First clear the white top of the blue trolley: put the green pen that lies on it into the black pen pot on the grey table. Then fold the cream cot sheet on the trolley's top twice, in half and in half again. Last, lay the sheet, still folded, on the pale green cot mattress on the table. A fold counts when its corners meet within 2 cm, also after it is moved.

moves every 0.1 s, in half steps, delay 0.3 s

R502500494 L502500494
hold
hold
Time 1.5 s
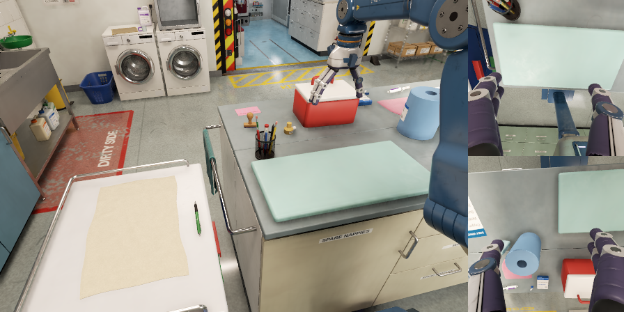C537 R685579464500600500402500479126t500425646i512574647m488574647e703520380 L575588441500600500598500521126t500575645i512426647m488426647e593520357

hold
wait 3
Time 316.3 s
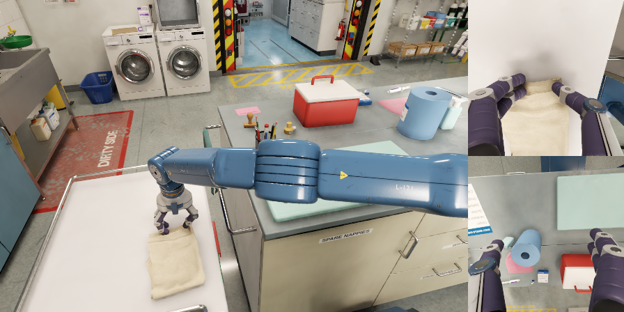C537 R685564464500600500402500479126t500425646i512574647m488574647e703504379 L455656378496600506598503518039t500518645i512461646m488462646e519568326

L512468483
L513472481
L515482482
hold
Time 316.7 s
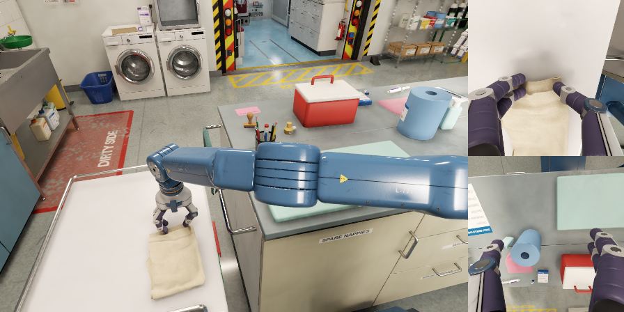C537 R685564464500600500402500479126t500425646i512574647m488574647e703504379 L455654379496600506598503518041t500519646i512461646m488461646e519568324

hold
L508476477493498502500t500515500i500505500m500504500
L503460472489496502500t500518500i500503500m500503500
L497458465491496501500
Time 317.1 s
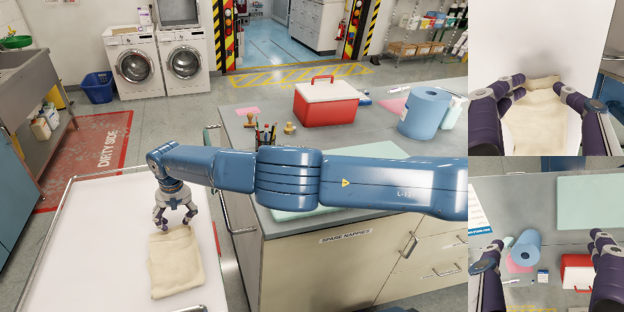C537 R685564464500600500402500479126t500425646i512574647m488574647e703504379 L455652378496600506598503519041t500519646i512461646m488461646e519568323

L491464459494494500500
L488470456
L489474456500496500500
L498482468
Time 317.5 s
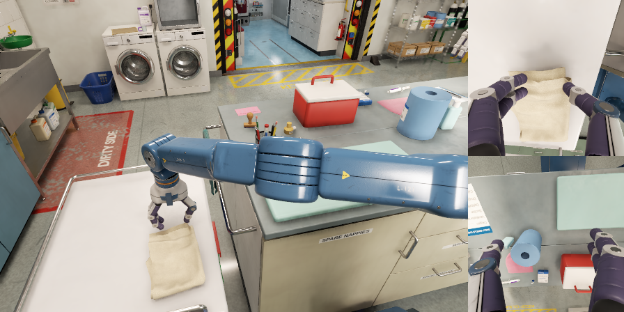C537 R685564464500600500402500479126t500425646i512574647m488574647e703504379 L453647375495600500598505521054t500536646i512464647m488464646e520566325

L509488480499498502500
hold
hold
L516492484500518500500
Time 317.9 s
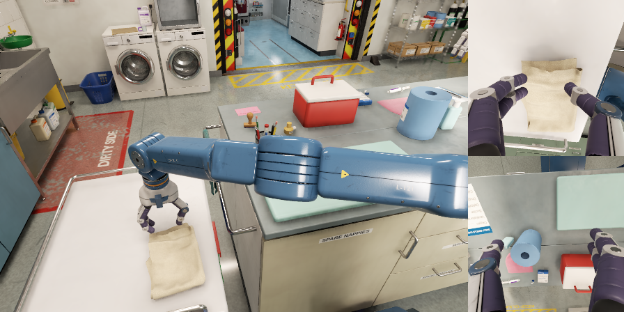C537 R685564464500600500402500479126t500425646i512574647m488574647e703504379 L449644370495600499597505523056t500537646i512464647m488464646e520566325

L516494484499540497500
L516496484499558497500
L517496487499572497500
L519494487499578497500
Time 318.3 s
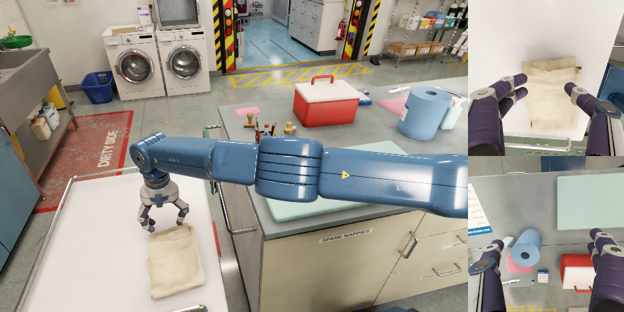C537 R685564464500600500402500479126t500425646i512574647m488574647e703504379 L449644370496600499599504509056t500537646i512464647m488464646e520566325

L520494486499582497500
L520496486499580496500
L520496486497578495500
L519496487499578497500
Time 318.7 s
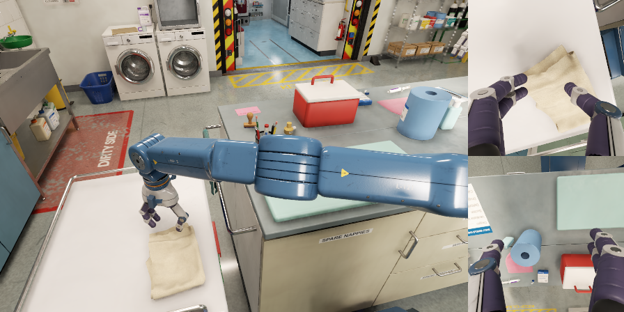C537 R685564464500600500402500479126t500425646i512574647m488574647e703504379 L450645371497600500592503461056t500537646i512464647m488464646e520566326

L518496489499574497500
L517498487499562497500
L515502486498544499500
L513508487500524500500
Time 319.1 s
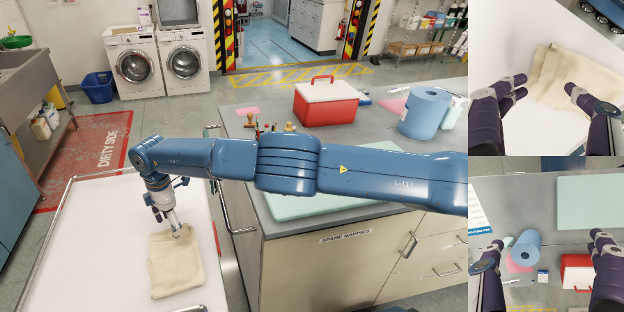C537 R685564464500600500402500479126t500425646i512574647m488574647e703504379 L451646371500600499555499417056t500537646i512464647m488464646e520566327

L513514487
L513508487
hold
L513490487
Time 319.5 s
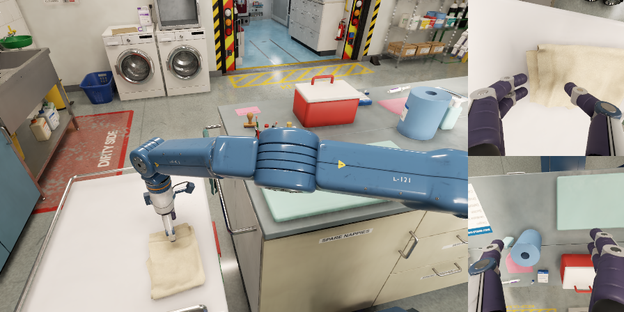C537 R685564464500600500402500479126t500425646i512574647m488574647e703504379 L452650371501600498530498405056t500537646i512464647m488464646e520567330

hold
Lt500490500i500490500m500490500
Lt500487502i500488500m500488500
Lt500487502
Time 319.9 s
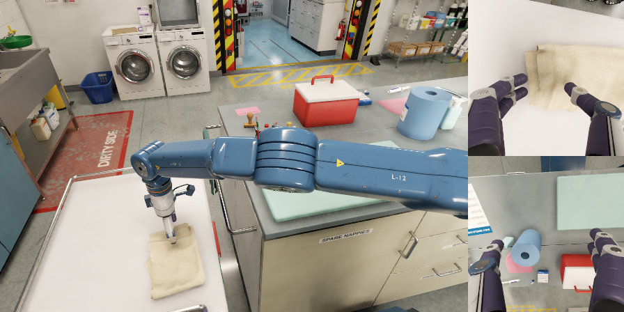C537 R685564464500600500402500479126t500425646i512574647m488574647e703504379 L452650371501600498530498405056t500537646i512464647m488464646e520567330

Lt500487501i500495500m500495500
Lt500484499
Lt500486498
hold
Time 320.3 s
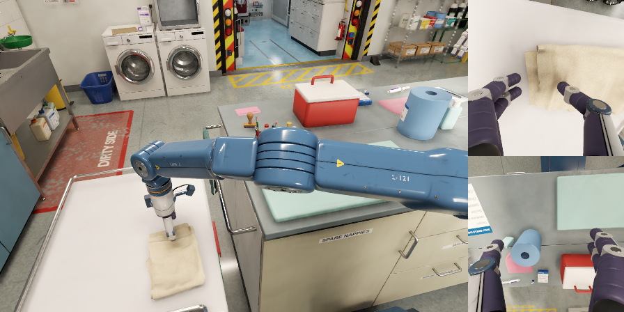C537 R685564464500600500402500479126t500425646i512574647m488574647e703504379 L452650371501600498530498405054t500525647i512453647m488453647e520567330

hold
hold
hold
L511500487
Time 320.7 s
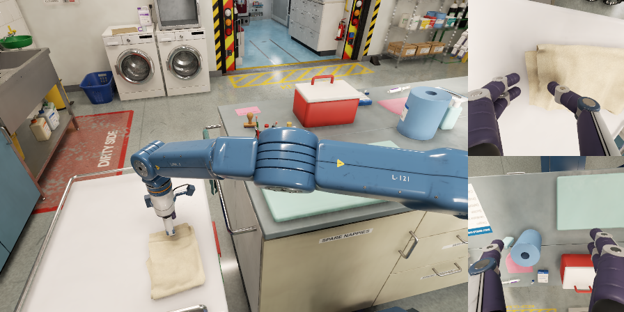C537 R685564464500600500402500479126t500425646i512574647m488574647e703504379 L452650371501600499530498405040t500510646i512453647m488453647e520567330

L511508487
L510512489
L510512491
L508512488498500499500
L508510488
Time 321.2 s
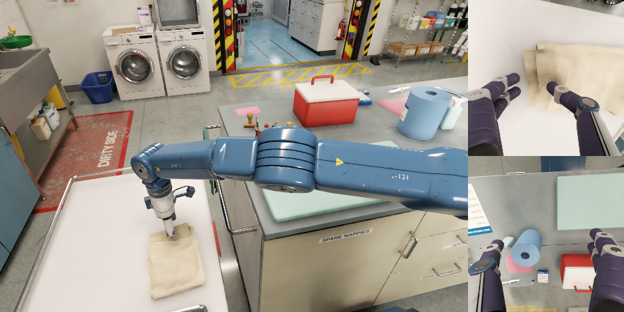C537 R685564464500600500402500479126t500425646i512574647m488574647e703504379 L451652370501600498530498405039t500509646i512453647m488453647e520568331

L511504491
hold
hold
hold
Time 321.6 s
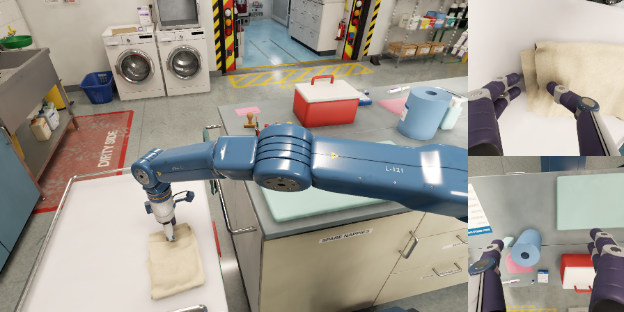C537 R685564464500600500402500479126t500425646i512574647m488574647e703504379 L451656370502600497530497405039t500509646i512453647m488453647e520570336

Li500510500m500510500
Li500516500m500515500
Li500515500m500515500
Li500514500m500513500
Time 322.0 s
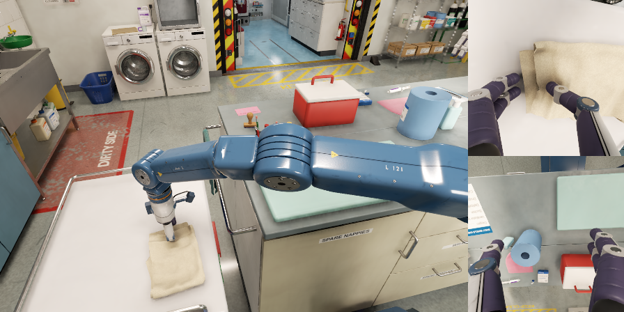C537 R685564464500600500402500479126t500425646i512574647m488574647e703504379 L451656371502600498530497405038t500508645i512453647m488453647e520570337

Li500510500m500513500
hold
Li500504500
hold
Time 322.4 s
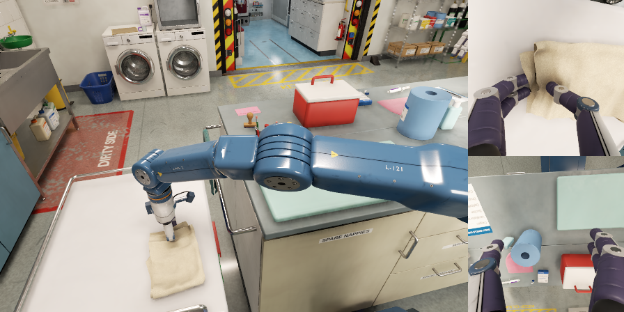C537 R685564464500600500402500479126t500425646i512574647m488574647e703504379 L451656371502600497530497405022t500508645i512470647m488469647e520570337

hold
Li500509500m500509500
Li500510500
hold
hold
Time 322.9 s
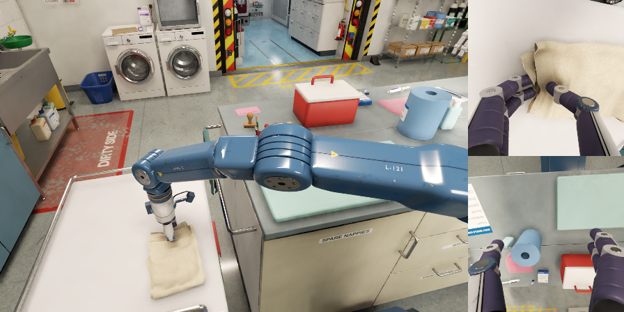C537 R685564464500600500402500479126t500425646i512574647m488574647e703504379 L451656371502600498530497405015t500509645i512475647m488477647e520570337

hold
hold
hold
hold
hold
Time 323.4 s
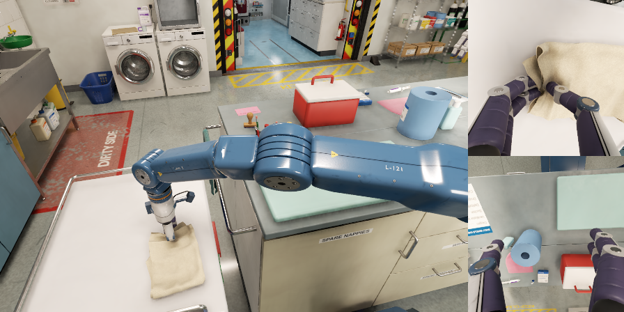C537 R685564464500600500402500479126t500425646i512574647m488574647e703504379 L451656371502600498530497405007t500509645i512485647m488485647e520570337

Lt500497499i500517493m500517493
hold
Li500516493m500515493
hold
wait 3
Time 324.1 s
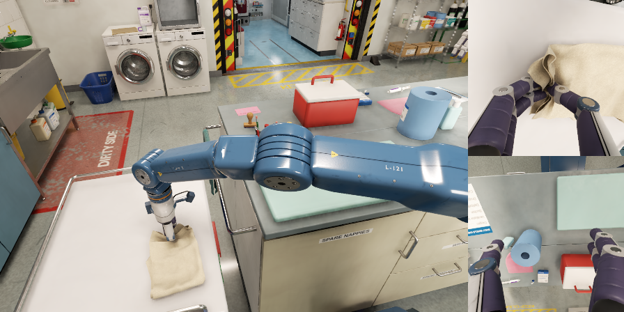C537 R685564464500600500402500479126t500425646i512574647m488574647e703504379 L451656371502600498530497405000t500510645i512494644m488495643e520570337

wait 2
L510472489502498501500
L509446492504498499500
L510430497508496501500
L511428499508496501500
L511428506508496503500
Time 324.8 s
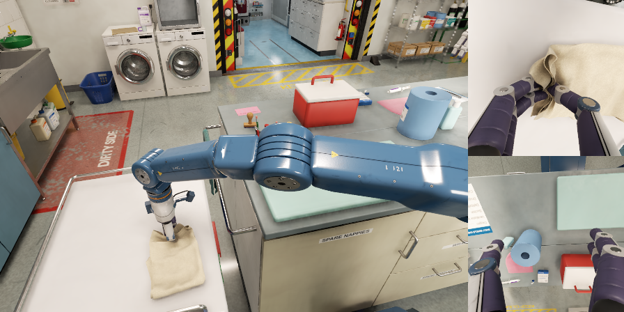C537 R685564464500600500402500479126t500425646i512574647m488574647e703504379 L451655371502600498530498405000t500511646i512496643m488496642e520569336

L509432510506498506500
L509434511504496508500
L507434511503496510500
L507440517506496508500
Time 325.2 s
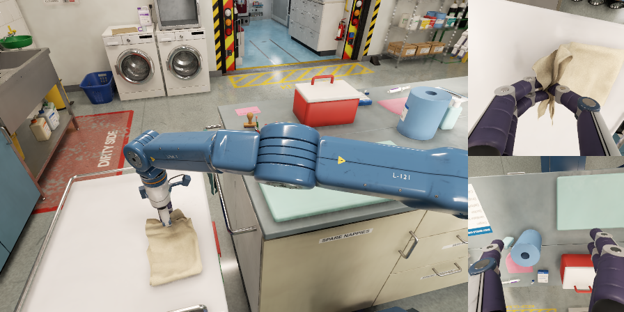C537 R685564464500600500402500479126t500425646i512574647m488574647e703504379 L450641374501600504532503405000t500511646i512497642m488497642e520565331

L504444525510496508500
L504452533515498507500
L502458539519498506500
L500464538523498508500
